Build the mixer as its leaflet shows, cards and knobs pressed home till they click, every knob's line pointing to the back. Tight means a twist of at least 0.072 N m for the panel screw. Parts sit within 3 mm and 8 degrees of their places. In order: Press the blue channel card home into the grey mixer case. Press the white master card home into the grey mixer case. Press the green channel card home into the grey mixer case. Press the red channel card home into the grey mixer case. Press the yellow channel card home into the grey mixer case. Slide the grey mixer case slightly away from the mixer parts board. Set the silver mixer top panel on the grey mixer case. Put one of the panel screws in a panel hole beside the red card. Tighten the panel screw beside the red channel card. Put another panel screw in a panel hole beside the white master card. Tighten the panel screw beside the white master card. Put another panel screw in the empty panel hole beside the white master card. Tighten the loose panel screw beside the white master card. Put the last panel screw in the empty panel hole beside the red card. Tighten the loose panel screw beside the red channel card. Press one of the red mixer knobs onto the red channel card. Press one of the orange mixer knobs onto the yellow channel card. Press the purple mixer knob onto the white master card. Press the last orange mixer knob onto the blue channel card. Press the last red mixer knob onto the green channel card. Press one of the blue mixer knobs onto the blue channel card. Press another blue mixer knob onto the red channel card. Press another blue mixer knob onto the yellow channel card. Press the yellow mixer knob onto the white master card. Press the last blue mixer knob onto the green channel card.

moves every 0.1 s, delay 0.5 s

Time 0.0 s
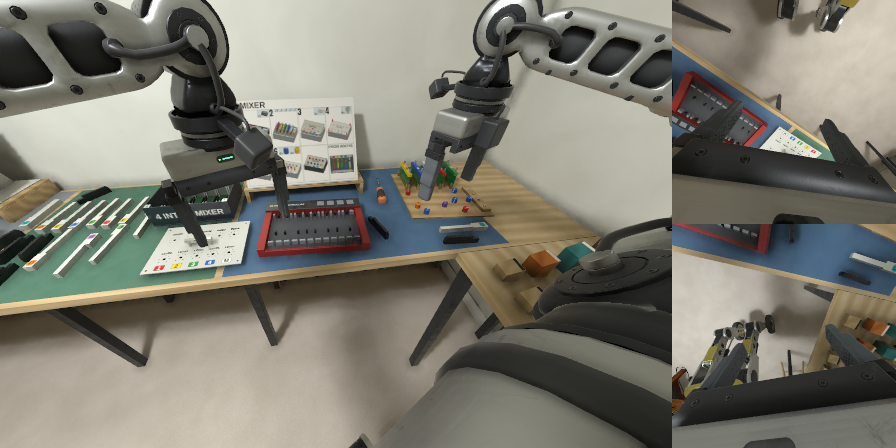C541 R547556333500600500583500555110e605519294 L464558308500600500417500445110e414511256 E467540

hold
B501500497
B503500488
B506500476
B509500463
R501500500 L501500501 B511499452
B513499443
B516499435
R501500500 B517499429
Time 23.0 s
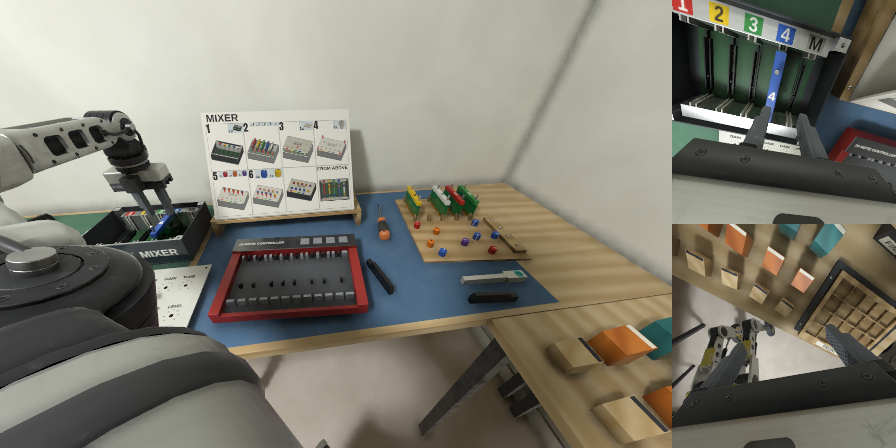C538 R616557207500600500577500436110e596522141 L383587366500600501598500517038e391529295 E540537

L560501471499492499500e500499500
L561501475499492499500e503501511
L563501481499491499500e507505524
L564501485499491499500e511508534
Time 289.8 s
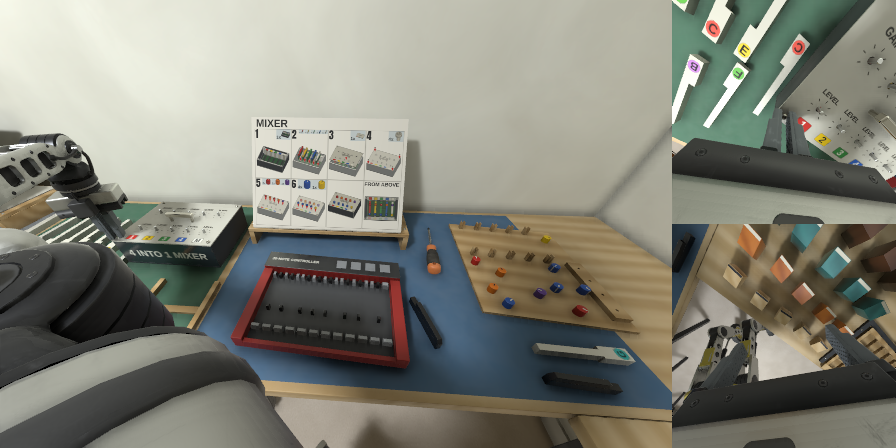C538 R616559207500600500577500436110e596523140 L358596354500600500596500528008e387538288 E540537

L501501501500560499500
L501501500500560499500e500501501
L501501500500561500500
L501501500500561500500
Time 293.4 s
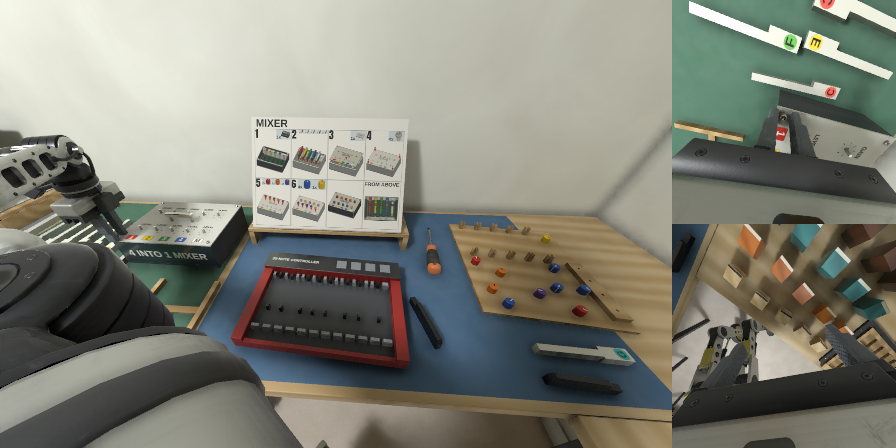C538 R616559207500600500577500436110e596523140 L358596354500600500490500599017e387538288 E540537

L500500500500447500483e500501501
L500500500500488500500
L500500500500533500500
L500500500500557500500e500502501
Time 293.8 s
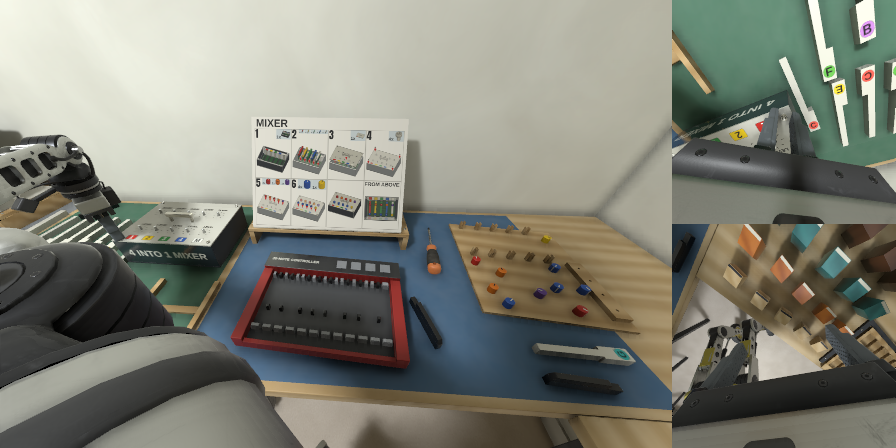C538 R616559207500600500577500436110e596523140 L358596354500600500411500545017e387537288 E540537

L500500500500561500500
L500500500500561500500
L500500500500561500500e500501501
L500500500500561500500
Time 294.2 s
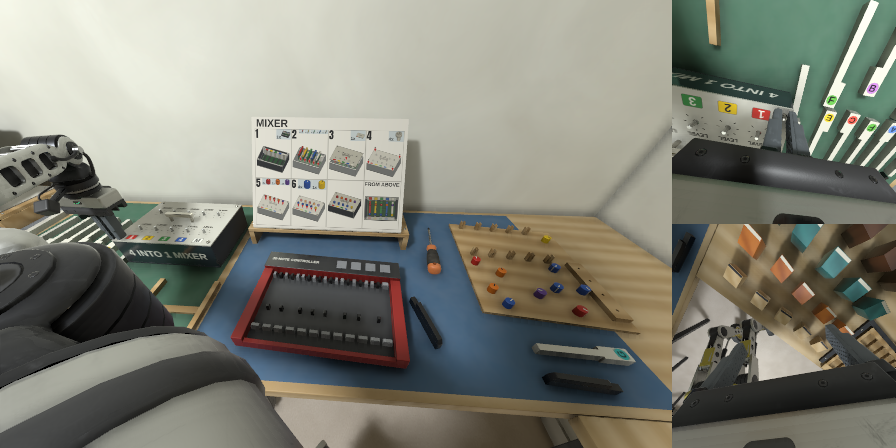C538 R616559207500600500577500436110e596523140 L358596354500600500404500527008e387537288 E540537

L500500500500560500500
L500500500500560500500e500501501
L500500500500561500500
L500500500500561500500
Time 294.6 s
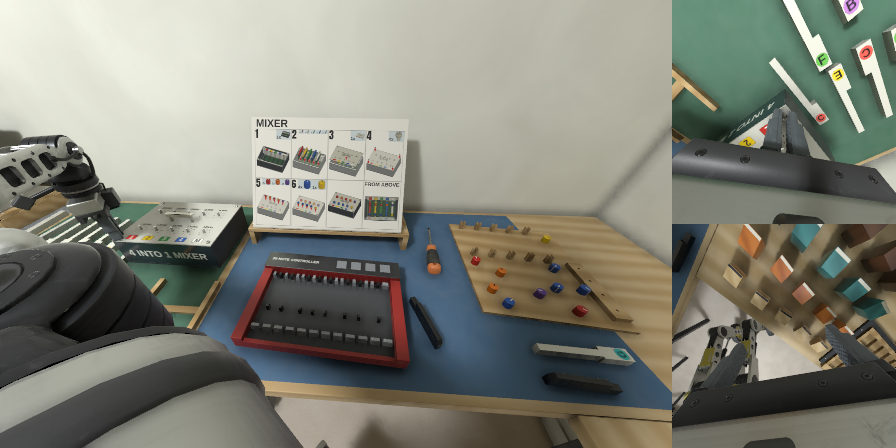C538 R616559207500600500577500436110e596523140 L358596354500600500461500592008e387538288 E540537

L500500501500561500500e501501501
L500500501500561500500
L500500501500561500500
L500500501500561500500e501501499
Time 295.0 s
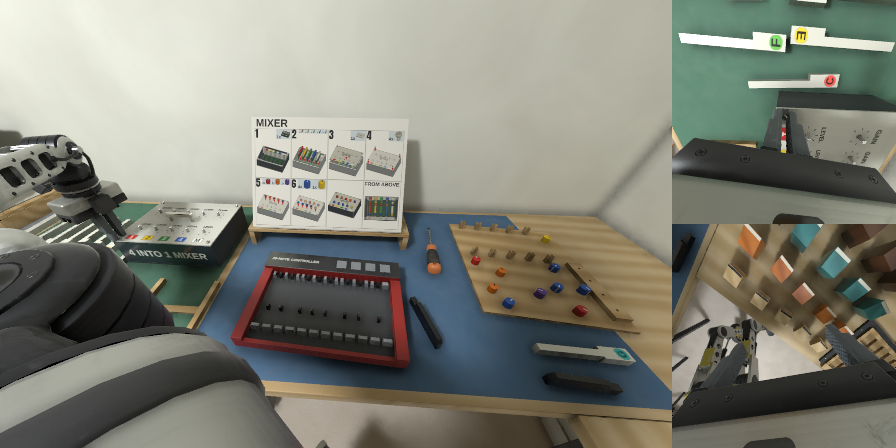C538 R616559207500600500577500436110e596523140 L358596354500600500546500589008e387538288 E540537

L500500501500561500500
L500500501500561500500
L501500501500561500500e500501500
L501500501500561499500
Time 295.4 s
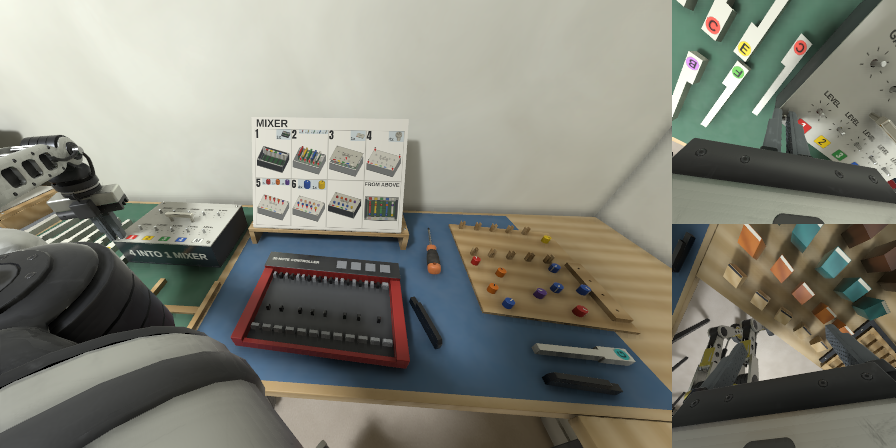C538 R616559207500600500577500436110e596523140 L358596354500600500598500519008e387537288 E540537

L501500501500560499500
L501500501500560499500e501501500
L501499501500561500500
L501499500500561500500
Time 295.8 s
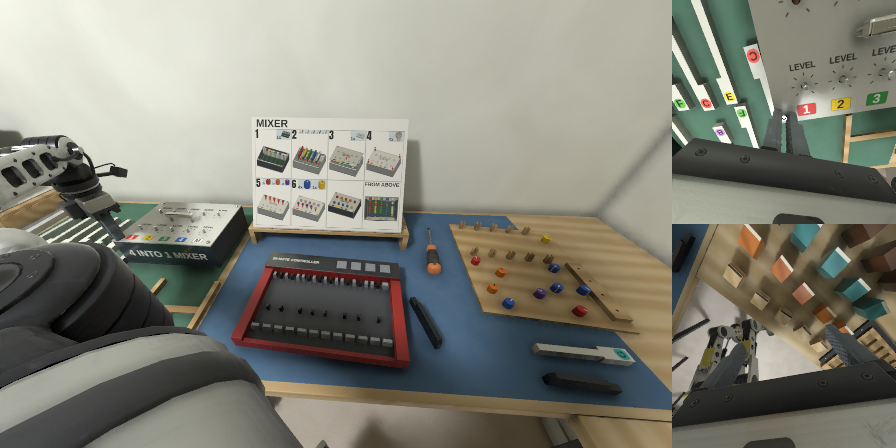C538 R616559207500600500577500436110e596523140 L358597354500600500583500445008e387537288 E540537

L501499500500561499500e501501499
L501499500500561499500
L501499500500557499500
L501499500500536500500
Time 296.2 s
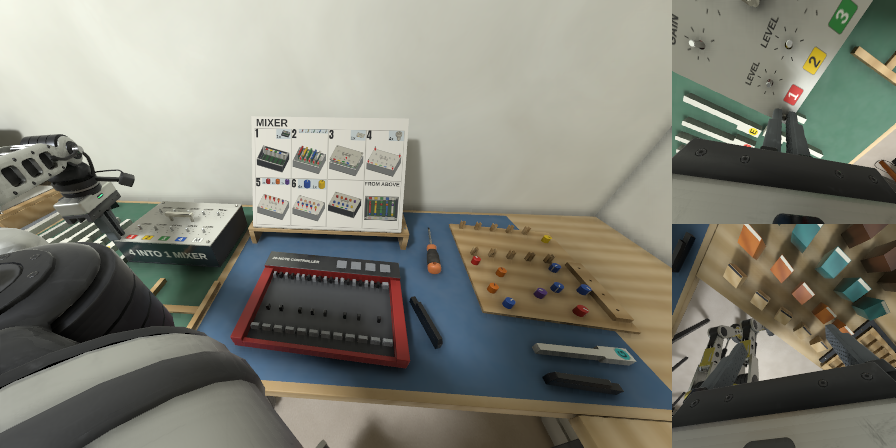C538 R616559207500600500577500436110e596523140 L358596354500600500498500400008e387537288 E540537

L501499500500514500500
hold
hold
L501499500500475500510e500503500
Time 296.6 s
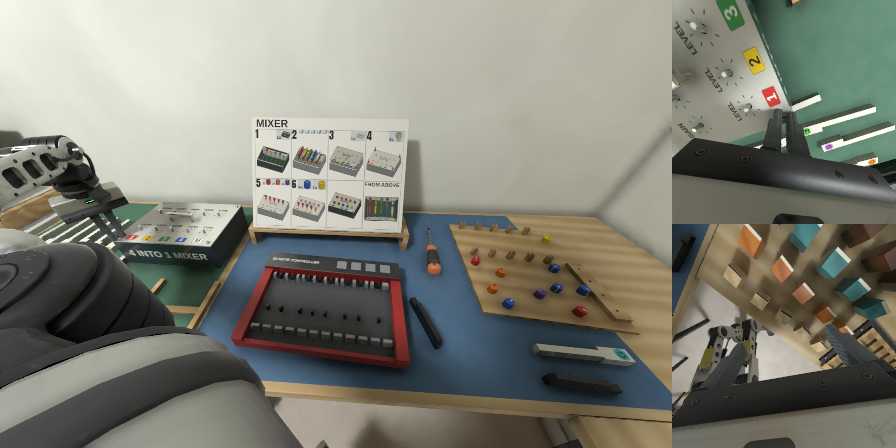C538 R616559207500600500577500436110e596523140 L358597354500600500429500430008e387538288 E540537

L501499500500450500509
L500499500500439500500
L499500499500439500500e500500501
L500501500500439500500
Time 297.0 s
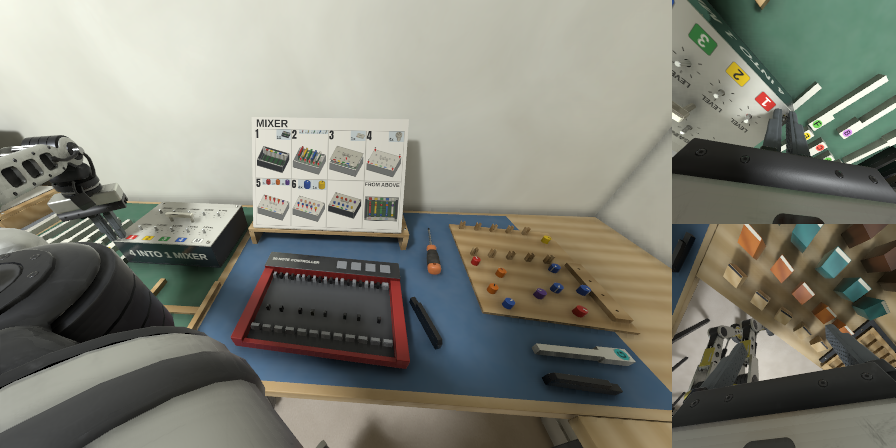C538 R616559207500600500577500436110e596523140 L358597354500600500415500447008e387537288 E540537

L500501500500439500500e500501500
L500500500500439500500
L500499500500439500500e500501500
L500500500500439500500
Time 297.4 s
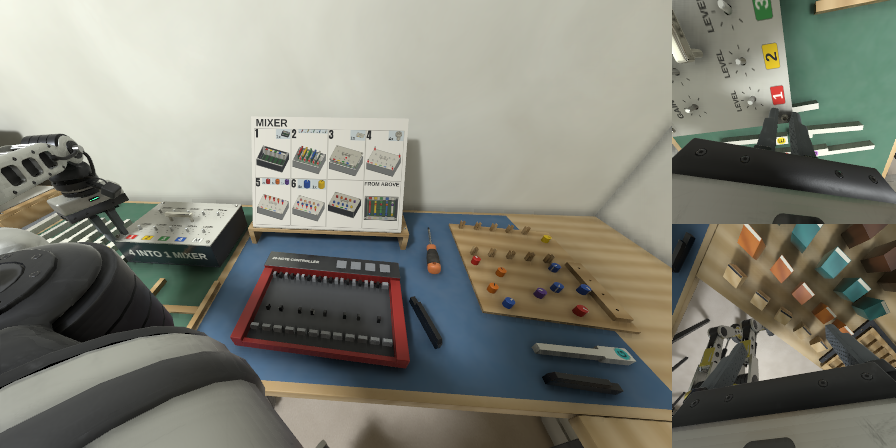C538 R616559207500600500577500436110e596523140 L358596354500600500468500405017e387537288 E540537

L500500500500439500500
L500500500500439501500e500501499
L500500500500440501500
L500500500500440500500
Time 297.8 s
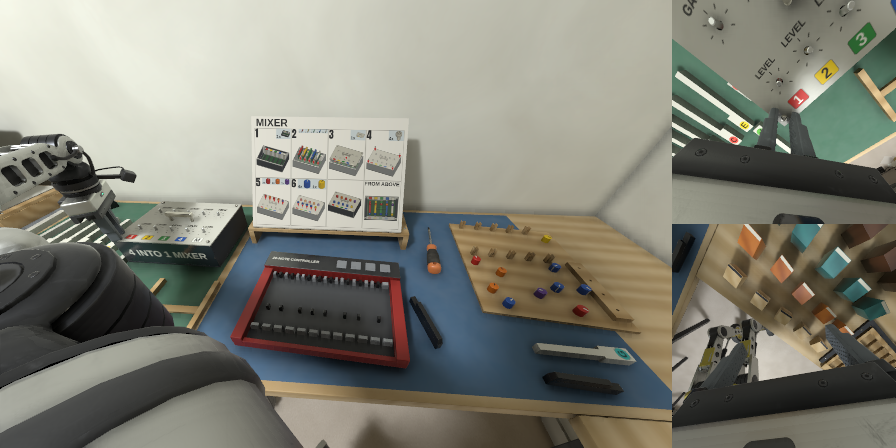C538 R616559207500600500577500436110e596523140 L358596354500600500554500416017e387537288 E540537

Re500500499 L499500500500439500500e500501500
Re499497499 L500500500500439500500
L500500500500439500500
L500500499500439500500
